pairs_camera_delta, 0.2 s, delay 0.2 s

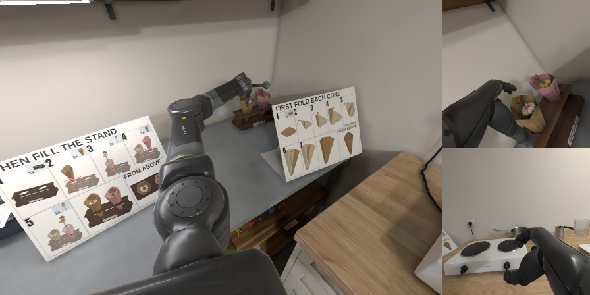R 447 365 -129, 18 -3 98, 88 -45 -18, 63, tips 15 8 125, 24 85 125, 6 85 125, -10 41 66, -22 39 60. L 138 -277 886, 16 38 91, -10 93 -36, 96, tips 16 13 123, 24 -106 124, 6 -106 125, -10 -40 66, -22 -39 60. Base. Head 75 36. Camera 521, -6 -79 -60

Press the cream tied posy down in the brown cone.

R: position x=-1 y=+0 z=+0 rotation rx=+0.1 ry=+0.0 rz=+0.0 grip=-1 thumb thumb_x=+0 thumb_y=+0 thumb_z=+0 index index_x=+0 index_y=+0 index_z=+0 middle middle_x=+0 middle_y=+0 middle_z=+0 ring ring_x=+0 ring_y=+0 ring_z=+0 little little_x=+0 little_y=+0 little_z=+0 | L: position x=+3 y=-1 z=+0 rotation rx=+0.8 ry=-0.6 rz=+0.9 index index_x=+0 index_y=+1 index_z=+0 middle middle_x=+0 middle_y=-1 middle_z=+0 ring ring_x=+0 ring_y=+0 ring_z=+0 little little_x=+0 little_y=+0 little_z=+0 | base forward=+0 left=+0 turn_left=+0.0
